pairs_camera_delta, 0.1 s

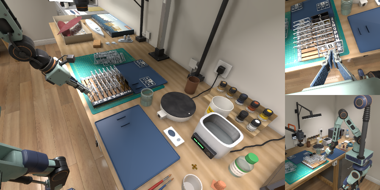R -275 -24 675, 38 45 81, 54 61 -59, 3. Base. Camera 1338, 6 -73 -68

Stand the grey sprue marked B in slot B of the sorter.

position x=-32 y=-33 z=+30 rotation rx=+5.5 ry=+4.7 rz=-5.3 grip=-3
